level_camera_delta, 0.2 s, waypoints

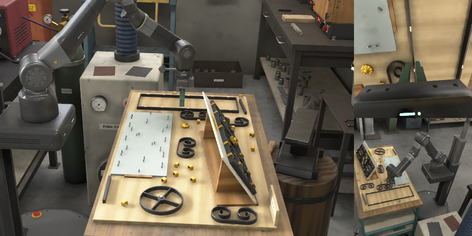R 42 806 1783, -1 100 0, 4 0 100, 13. Base. Camera 858, 1 44 90, 100 -3 0

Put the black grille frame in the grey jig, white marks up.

R500502501500499499500
